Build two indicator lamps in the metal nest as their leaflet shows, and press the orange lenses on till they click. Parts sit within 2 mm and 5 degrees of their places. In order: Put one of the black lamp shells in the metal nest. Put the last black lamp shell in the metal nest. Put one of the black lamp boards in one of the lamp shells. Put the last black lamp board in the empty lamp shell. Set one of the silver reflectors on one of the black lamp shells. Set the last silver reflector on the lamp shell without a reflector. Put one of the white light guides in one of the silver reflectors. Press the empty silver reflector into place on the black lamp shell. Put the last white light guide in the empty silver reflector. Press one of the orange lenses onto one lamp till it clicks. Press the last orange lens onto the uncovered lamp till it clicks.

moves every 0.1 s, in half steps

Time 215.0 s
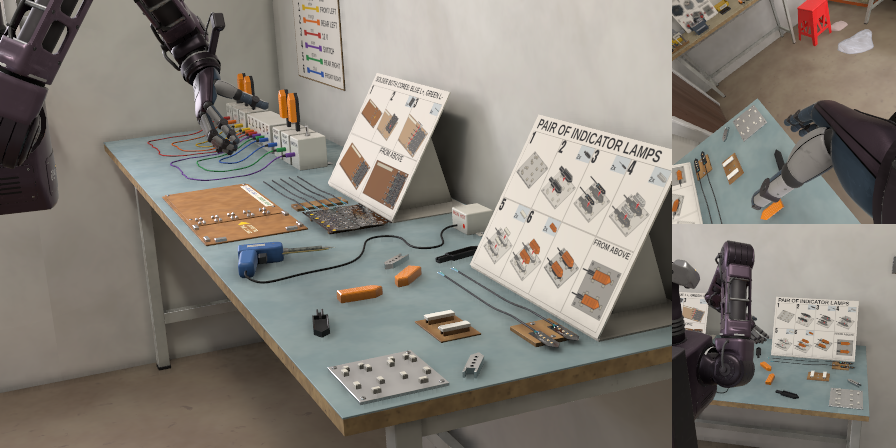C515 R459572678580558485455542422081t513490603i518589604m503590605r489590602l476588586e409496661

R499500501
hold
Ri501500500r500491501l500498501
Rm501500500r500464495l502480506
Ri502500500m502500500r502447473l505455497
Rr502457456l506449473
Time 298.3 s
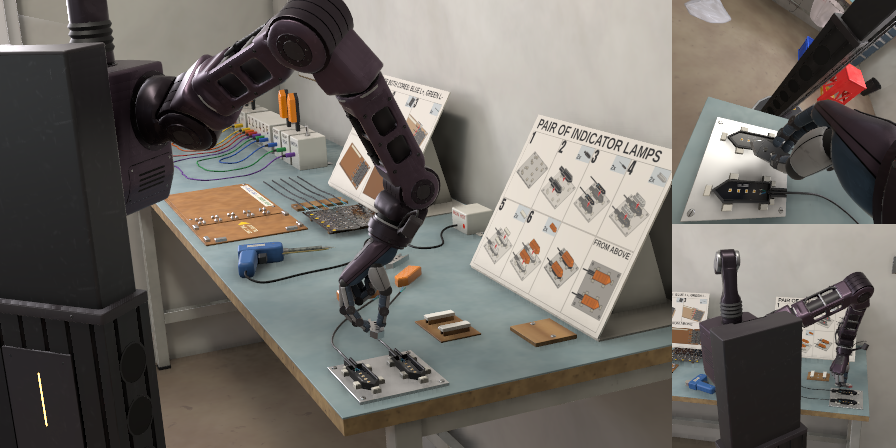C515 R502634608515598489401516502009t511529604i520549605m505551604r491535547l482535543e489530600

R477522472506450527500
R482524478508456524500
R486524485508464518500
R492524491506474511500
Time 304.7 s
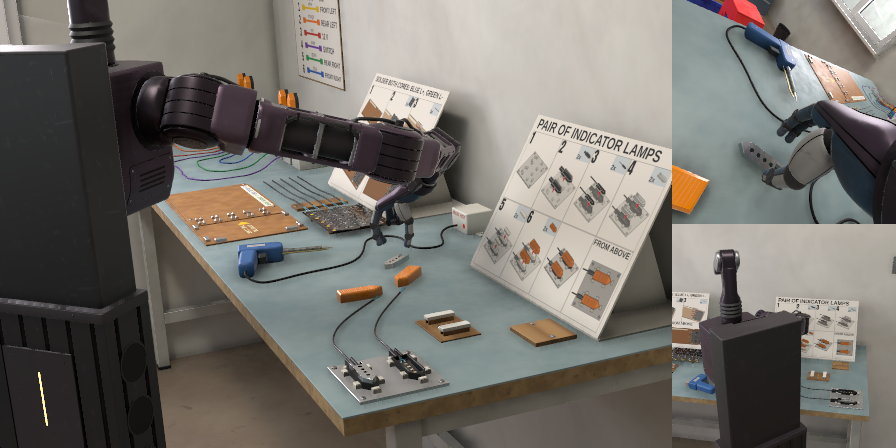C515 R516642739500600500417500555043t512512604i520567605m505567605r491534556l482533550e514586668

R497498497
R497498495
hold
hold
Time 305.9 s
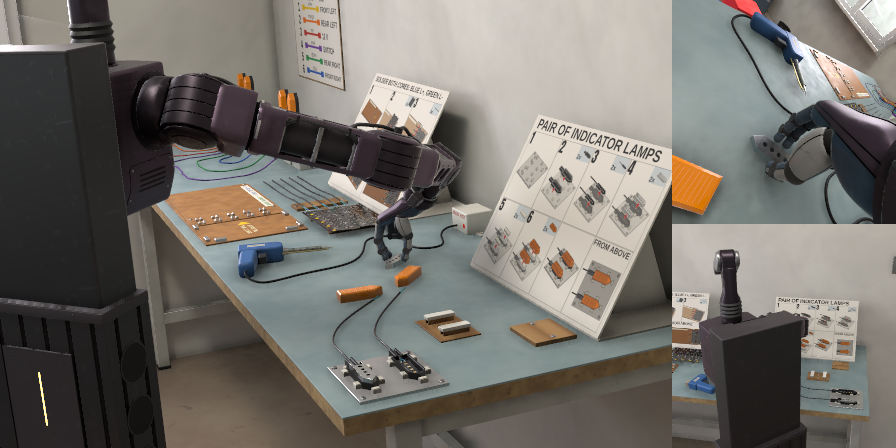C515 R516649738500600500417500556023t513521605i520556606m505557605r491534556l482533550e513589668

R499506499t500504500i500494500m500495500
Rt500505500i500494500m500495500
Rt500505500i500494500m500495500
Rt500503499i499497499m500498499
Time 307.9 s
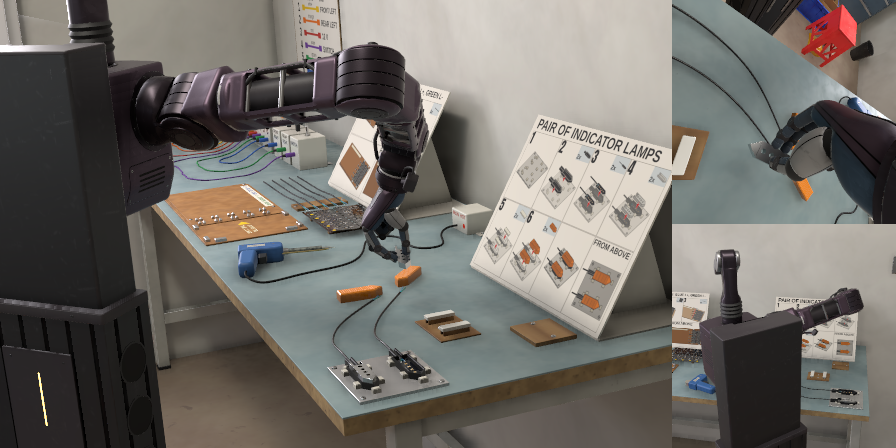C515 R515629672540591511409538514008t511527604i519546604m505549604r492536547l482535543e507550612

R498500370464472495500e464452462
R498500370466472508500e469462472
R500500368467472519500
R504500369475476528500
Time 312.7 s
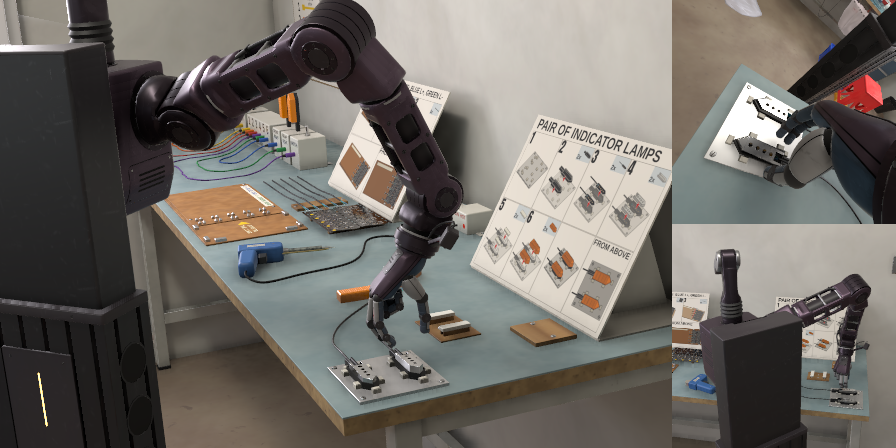C515 R515637612524597497403524493037t512515604i520564606m506564605r492534553l482533549e496534604

R515460561498552490500r500500502e490484499
R521470572504558490500
R523482579514558491500
R525490584521556492500r500499501
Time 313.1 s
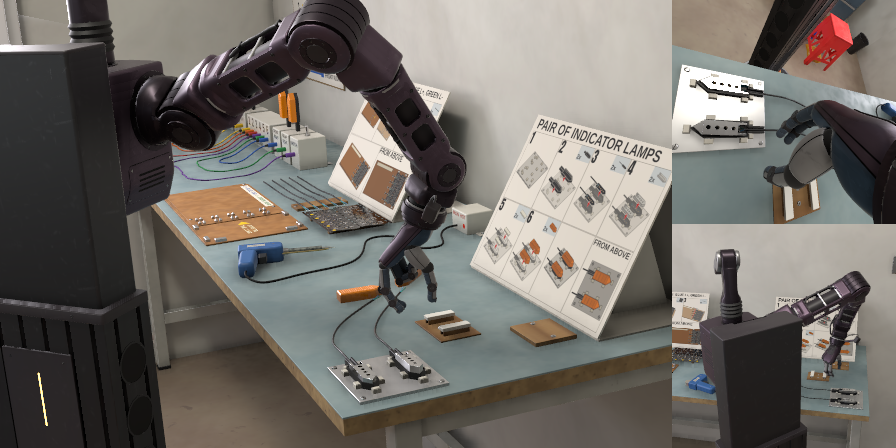C515 R519632626528596491409530530037t512515604i520565606m506564605r492534555l482533550e495531604

R526498588525554493500
R526502591527556494500
R526508582526554501500
R524512572525552511500
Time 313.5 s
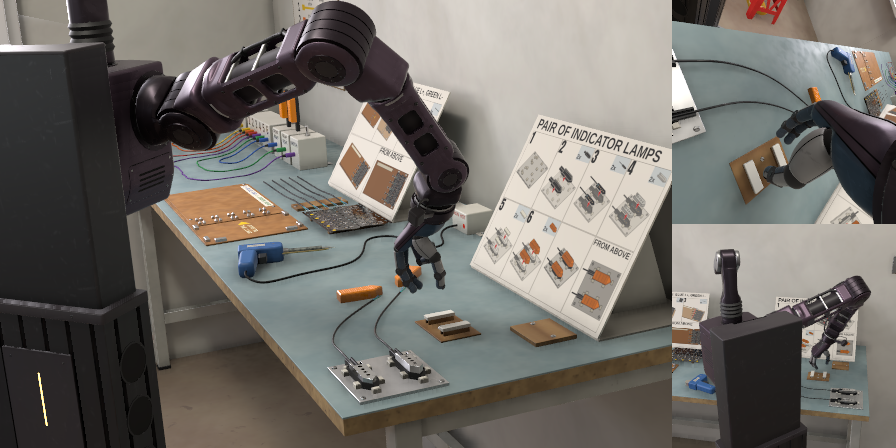C515 R525633646526597497434520572037t512515604i520565606m506564605r492534555l482533550e497535604

R520516561520548520500
R518518549513544528500
R513522536509536526500
R509524526504528522500
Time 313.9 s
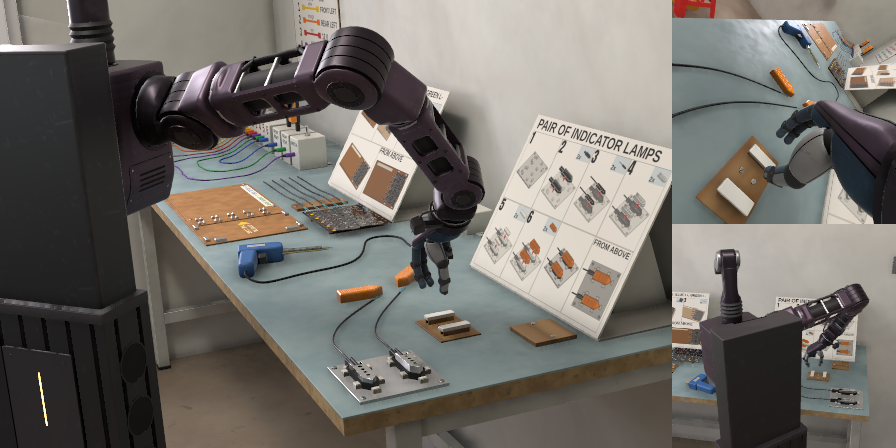C515 R529637656507600500457502590037t512515604i520565606m506564605r492534555l482533550e502544606

R505524515501522517500
R502522507499516510500
R500512506
R499504504
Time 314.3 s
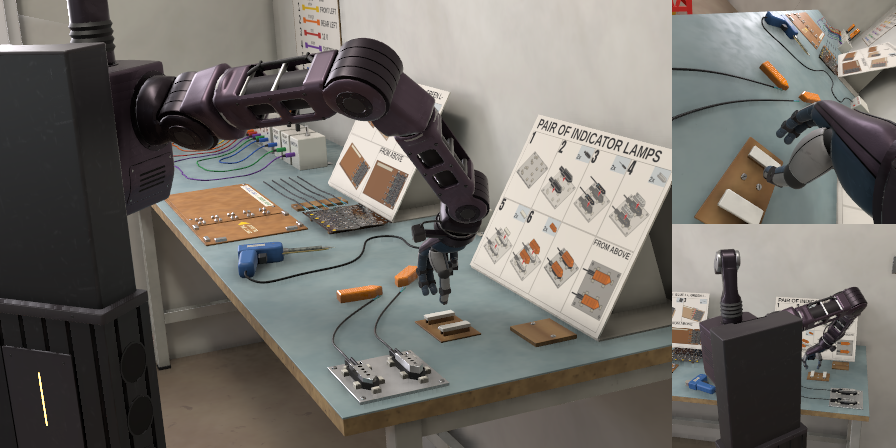C515 R529641657500600500466500594037t512515604i520565606m506564605r492534555l482533550e505548609

hold
hold
R500508500t500505500i500494500m500495500
R501518499
R500524500i500494500m500495500
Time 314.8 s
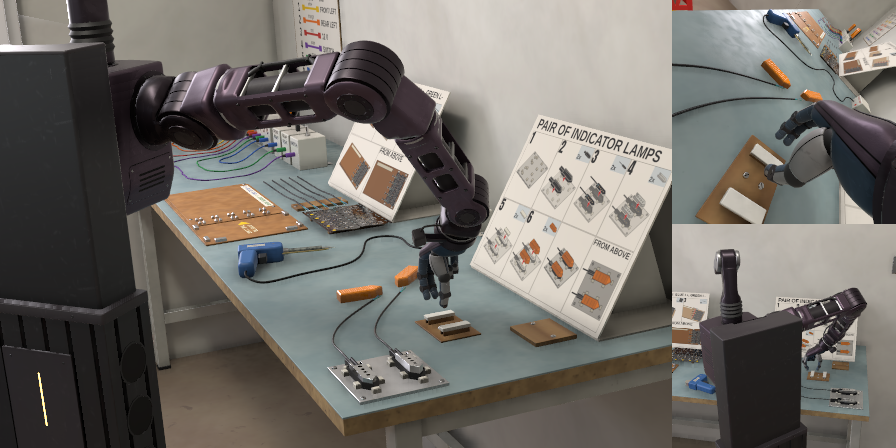C515 R529643657500600500466500594030t512518604i520560606m506561605r492534555l482533550e506549609

R499524501t500504500i500494500m500495500
R499520501i500494500m500495500
R499516501t500504500i500494500m500495500
R499510501t500504500i500494500m500494500
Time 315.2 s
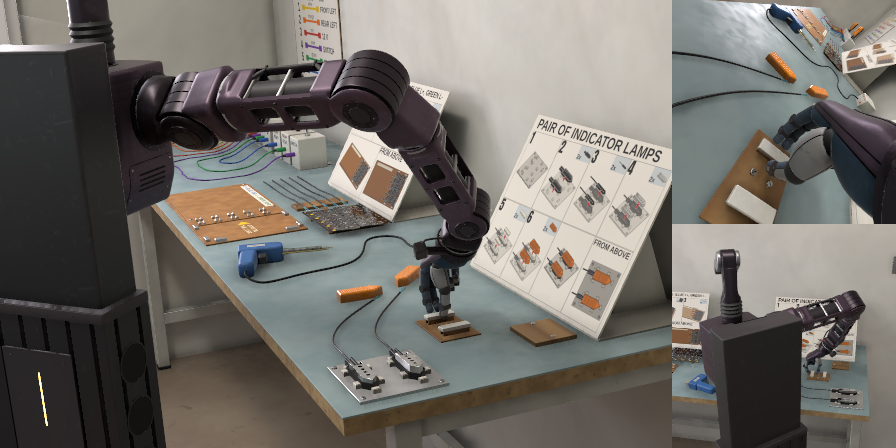C515 R529648657500600500466500594020t512522604i520553606m506555605r492534555l482533550e507553611

R499506501t500504500i500494500m500495500
Rt500504500i500498500m500494500
Rt500504500m500494500
Rt500501500i499496499m500498499
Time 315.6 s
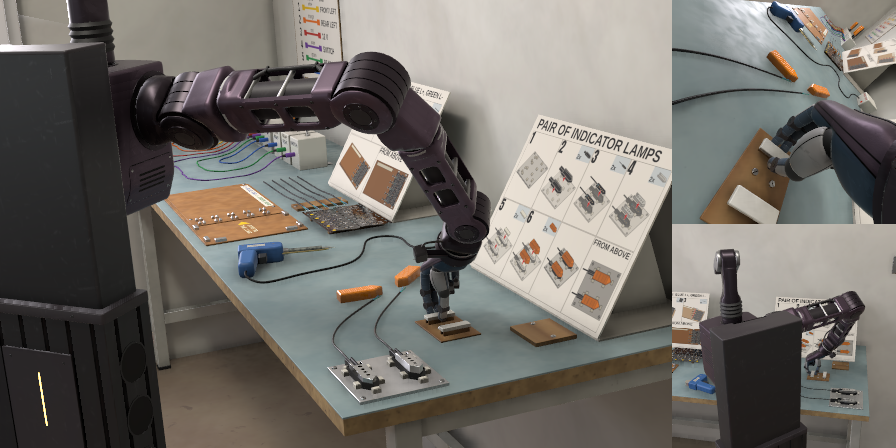C515 R529649657500600500466500594013t513525605i520551606m506550606r492534555l482533550e507553611

Rt501506498i499492498m499496497r500500499
R499496501t501512496i498490497m499494496r500500498l500500498
R499490499t501515495i498490496m499492496r500500497
R498474496m500493497e488490484
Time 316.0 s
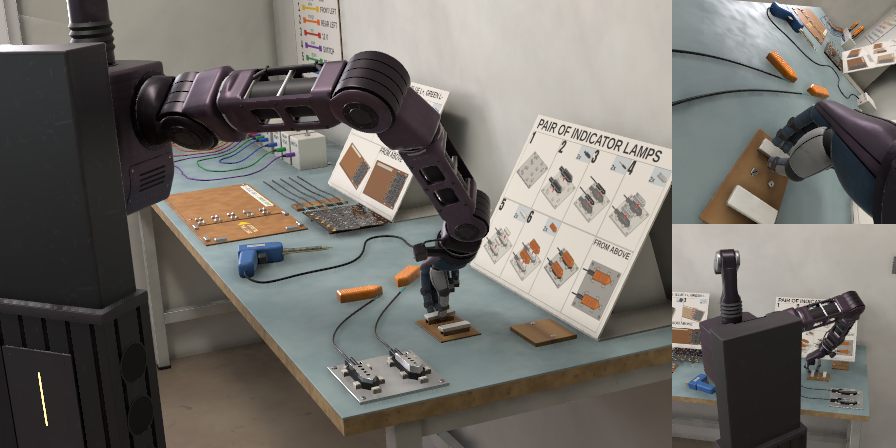C515 R529648657500600500466500594009t513527604i520548606m505549605r492533554l482533548e507552611

R495458493500496497500i498490497r500500498l501500498e482480478
R491450484499482486500t500501500i500497500m500499501r500500498e478462480
R486450471496466478500t501502499i500497499m500499500r500500498l500500498e472454478
R484460464494458473500t500496503i501499501m500500502r500500504l500500503
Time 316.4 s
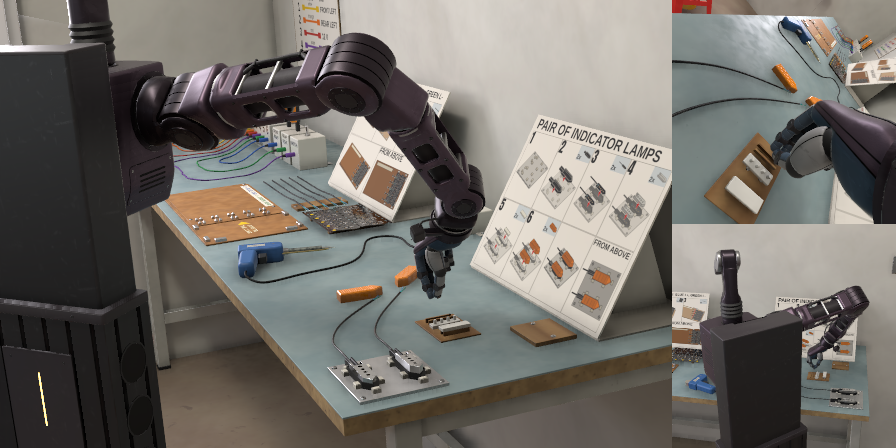C515 R528638653510600499454505589000t513535602i519542604m505543603r492533551l483533546e502545606

R489478477495472482500t500498503m500498502
R495494493497490495500
Rt500504501
Rt500503499i500498499m500499499
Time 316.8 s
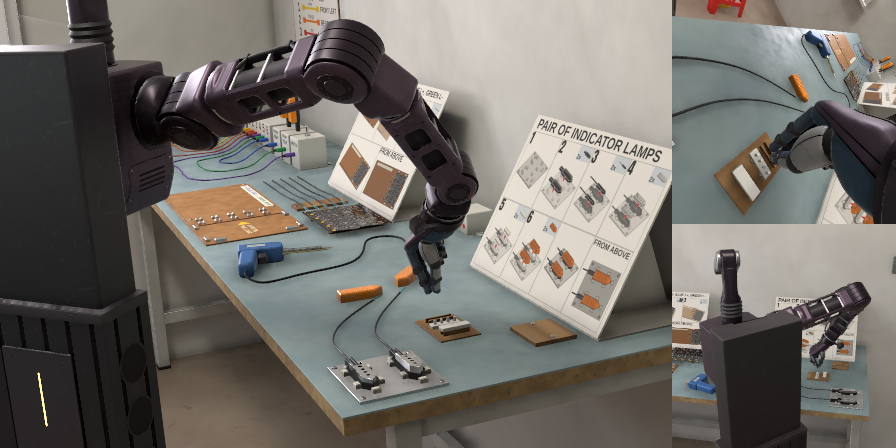C515 R527635649518598499443511582000t513533605i520542606m505542605r492533555l483533550e499541604

R499500501500502506500t500499499i500502500m500503500
R501500499502506513500t500490500i501511502m500512501
R510506495501512520500t500483500i501519501m500519500
R518512492501516525500t500483500i501519500m500518500
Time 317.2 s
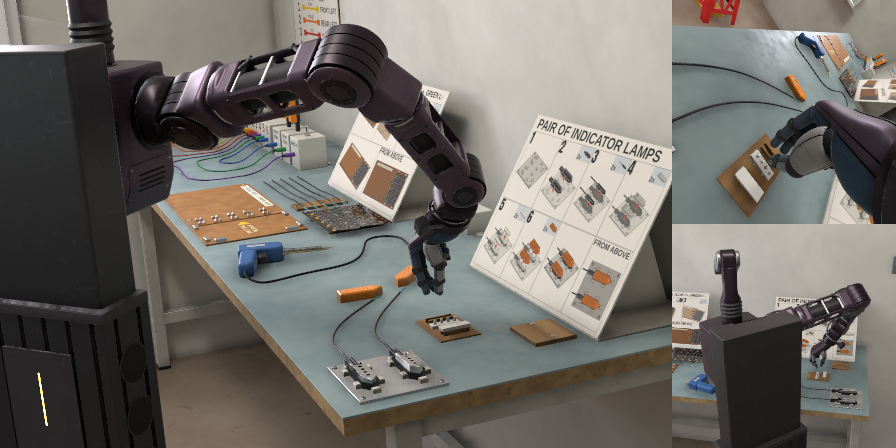C515 R528636649509600499447506584014t513525605i521552607m505553606r492533556l483533550e501544605

R525518484503522521500i499512498
R529522480500526508500i499506499
R520522483500524500500
R512516489500518497500
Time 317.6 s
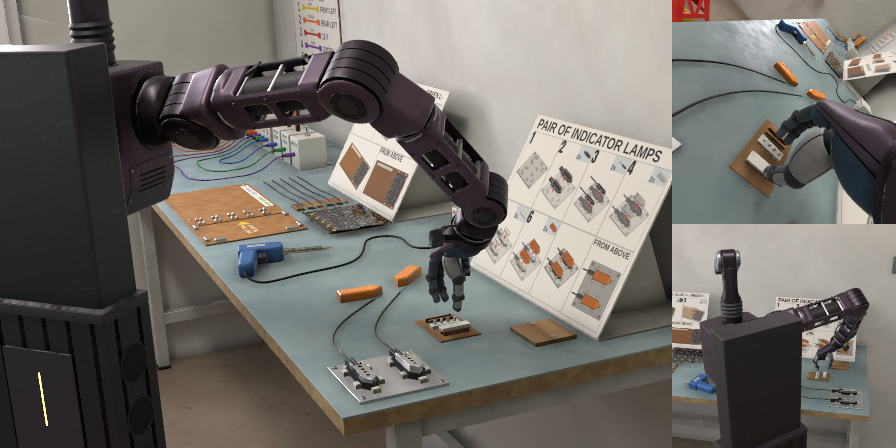C515 R533640645500600500462500592037t513515604i520564605m505564606r492533556l483533550e503549606

R507510495499510499500
R500504500500504500500
R499500501
hold
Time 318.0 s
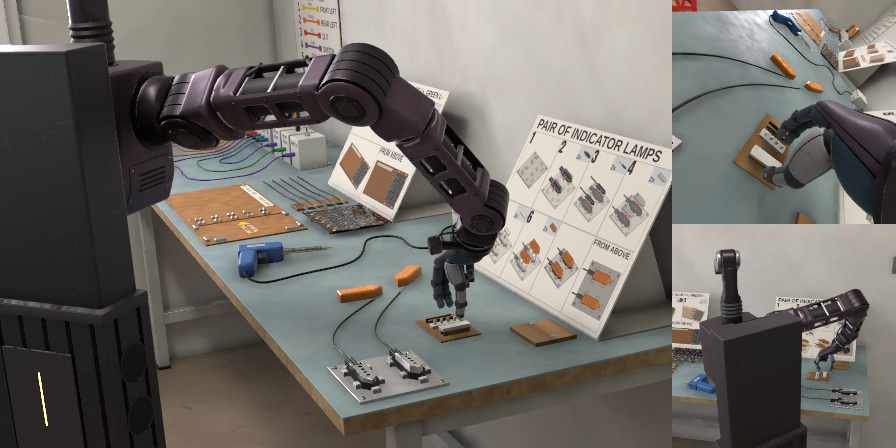C515 R534642644500600500466500594037t512514604i520564605m505564606r492533556l483533550e503549606

Rt500503500i500497500m500497500
R500504503t500506500i500495500m500494500
R500514503499500499500i500495500
R500520503t500505500i500495500m500494500
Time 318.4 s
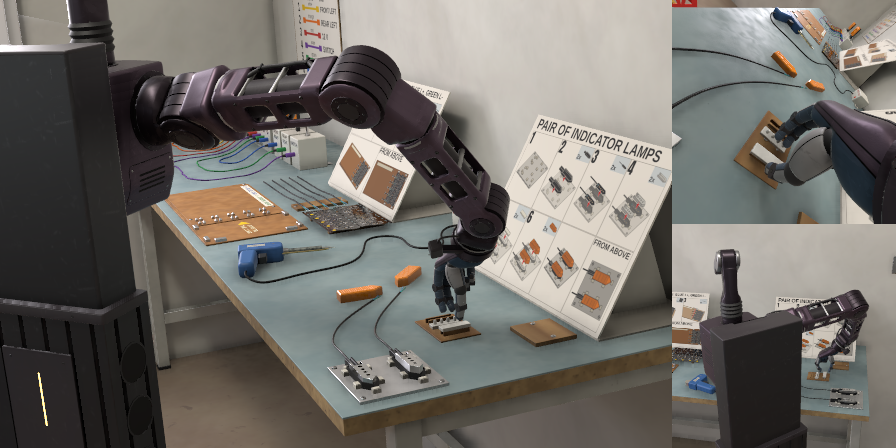C515 R534644644500600500466500594027t513520604i520559605m505558606r492533556l483533550e504550607

R499522501t500504500i500495500m500494500
R499520501t500504500i500495500m500494500
R499518501t500504500i500495500m500494500
R499512501t500504500i500494500m500494500
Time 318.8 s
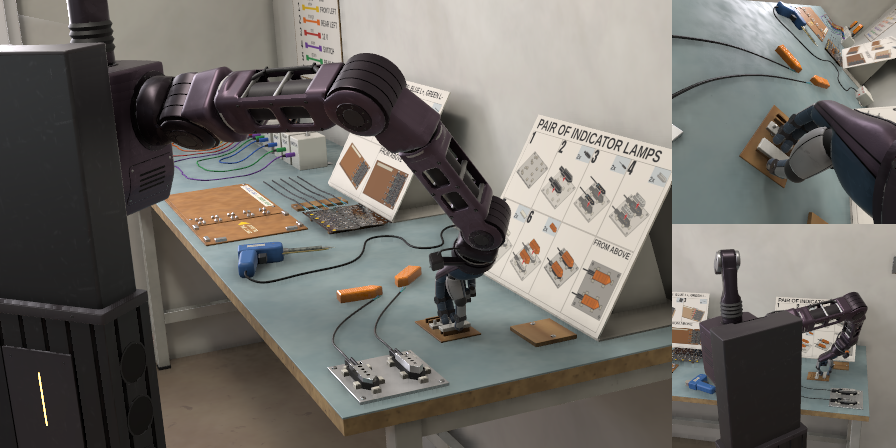C515 R534648644500600500466500594016t513524605i520553606m505551606r492533556l483533550e505553608

R499506501t500504500i500494500m500494500
R499502501t500502500i500494500m500499499
Ri499498499m500497498
Rt501508497i499497498m500495497r500500499
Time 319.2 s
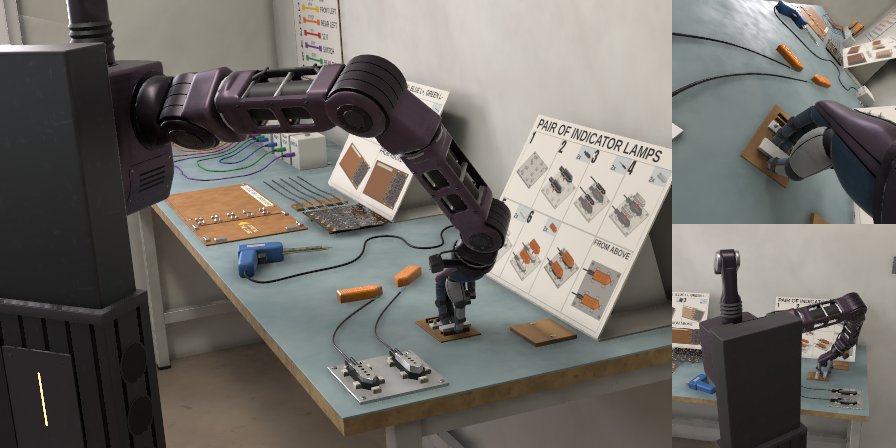C515 R534649644500600500466500594013t513525605i520550606m505550605r492533556l483533550e506554609

Rt501514495i498494497m499492497r500500497l500500498
R499498501t501516495i499493498m499491497
R499494501l500500498
R497478500500498500500i499492497m500491496r500500498l500500498
